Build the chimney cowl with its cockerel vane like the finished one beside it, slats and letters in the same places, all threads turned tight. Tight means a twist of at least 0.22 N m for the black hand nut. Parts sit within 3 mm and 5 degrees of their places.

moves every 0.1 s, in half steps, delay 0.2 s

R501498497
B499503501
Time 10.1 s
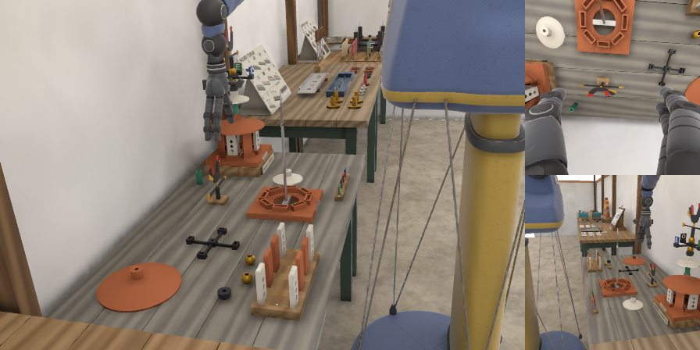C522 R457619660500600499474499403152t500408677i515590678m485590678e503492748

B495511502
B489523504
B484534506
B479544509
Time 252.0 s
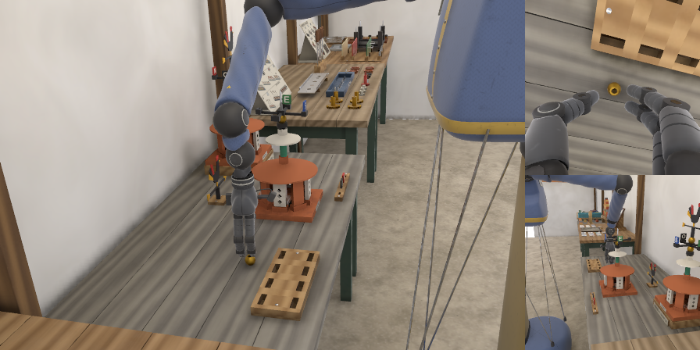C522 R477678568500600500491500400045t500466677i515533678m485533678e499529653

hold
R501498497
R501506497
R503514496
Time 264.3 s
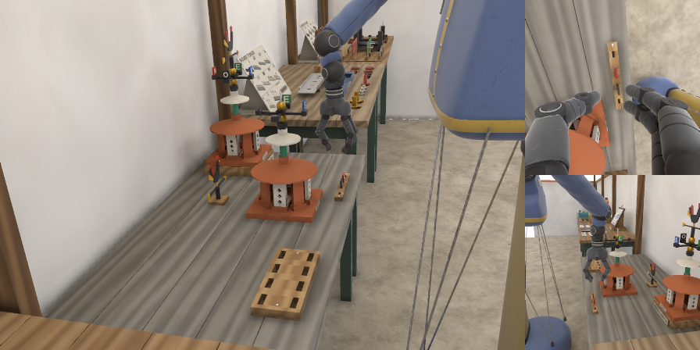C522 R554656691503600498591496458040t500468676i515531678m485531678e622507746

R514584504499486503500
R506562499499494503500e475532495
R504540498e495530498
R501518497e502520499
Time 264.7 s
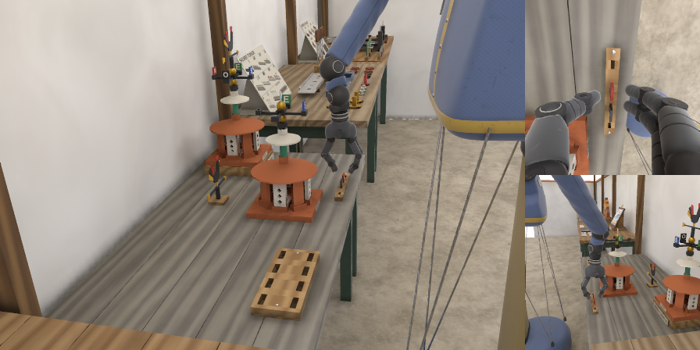C522 R559677694504600498596495474040t500468676i515531678m485531678e612511745

Re502508499
hold
hold
hold
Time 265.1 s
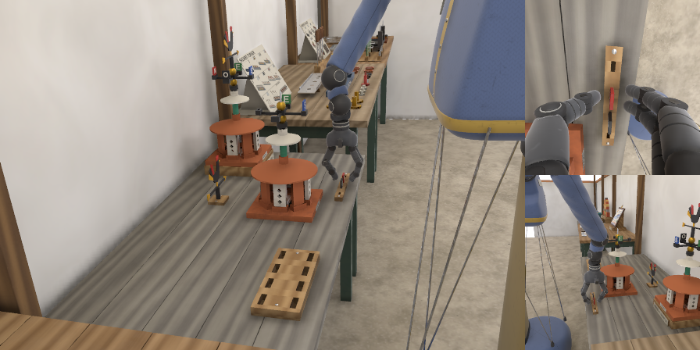C522 R560683694504600498597496475040t500468676i515531678m485531678e610515744

hold
Rt500505500i500495500m500495500
hold
Rt500505500i500495500m500495500
Rt500505500i500495500m500495500
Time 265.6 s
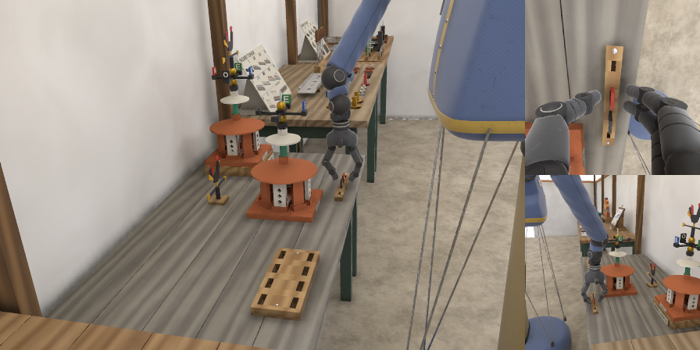C522 R559683694503600498597496475035t500471676i515528678m485528678e610515744

Rt500505500i500495500m500495500
Rt500505500i500495500m500495500
Rt500505500i500495500m500495500
Rt500505500i500495500m500495500
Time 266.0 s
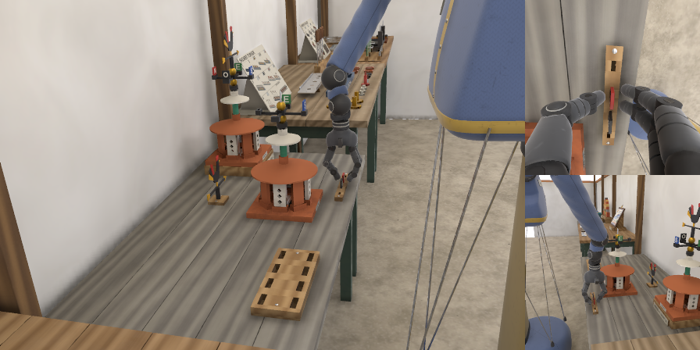C522 R559683694503600498597496474021t500478676i515522678m485522678e610515744

Rt500505500i500495500m500495500
Rt500505500i500495500m500495500
Rt500505500i500495500m500495500
Rt500505500i500494500m500495500
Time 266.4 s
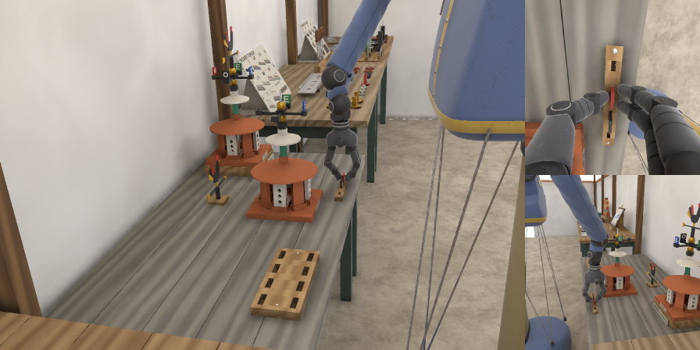C522 R559683694503600498597496474011t500483676i515517678m485517678e610515744

Rt500505500i500494500m500495500
Rt500501500i500499500m500499500
R502498499t500504498i500497498m500497498
Rt500507496i500494497m500494497
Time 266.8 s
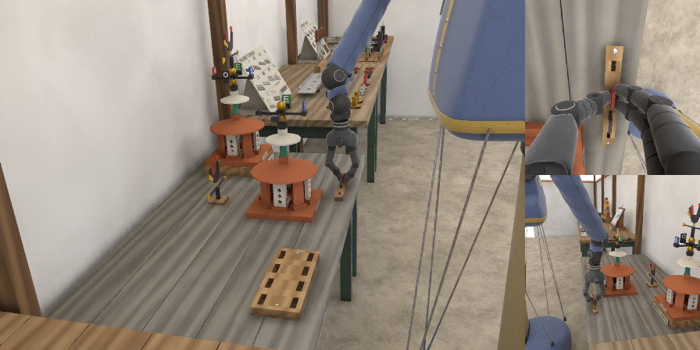C522 R559683694503600498597496474003t500487677i515512679m485513679e610515744

Rt500510495i500492496m500492496
Rt500509496m500493497
hold
hold
R501482497e522504502
